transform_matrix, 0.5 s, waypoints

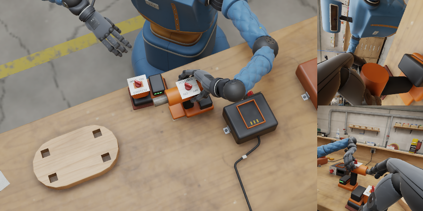R 532 0 218, -14 60 -79, 66 65 37, 94, tips 17 -9 123, 29 101 125, 6 103 125, -18 102 121. L 597 293 146, 36 -50 -79, 77 64 -6, 56, tips 16 -12 124, 27 -84 126, 6 -84 125, -16 -88 122. Camera 1310 563 1733, -35 -20 -91, -40 92 -5
right matrix: -0.735 0.663 -0.144 0.532 0.467 0.649 0.601 0.000 0.492 0.374 -0.786 0.218; gripper: 0.094; thumb: 0.017 -0.009 0.123; index: 0.029 0.101 0.125; middle: 0.006 0.103 0.125; ring: -0.018 0.102 0.121
left matrix: -0.534 0.765 0.360 0.597 0.580 0.641 -0.503 0.293 -0.616 -0.060 -0.786 0.146; gripper: 0.056; thumb: 0.016 -0.012 0.124; index: 0.027 -0.084 0.126; middle: 0.006 -0.084 0.125; ring: -0.016 -0.088 0.122

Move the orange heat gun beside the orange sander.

right matrix: -0.734 0.664 -0.144 0.532 0.469 0.649 0.600 -0.001 0.491 0.373 -0.787 0.218; thumb: 0.017 -0.009 0.124; middle: 0.006 0.102 0.125
left matrix: -0.532 0.766 0.360 0.597 0.582 0.640 -0.502 0.293 -0.614 -0.058 -0.787 0.146; gripper: 0.091; thumb: 0.017 0.009 0.123; index: 0.028 -0.103 0.125; middle: 0.006 -0.101 0.125; ring: -0.018 -0.104 0.121
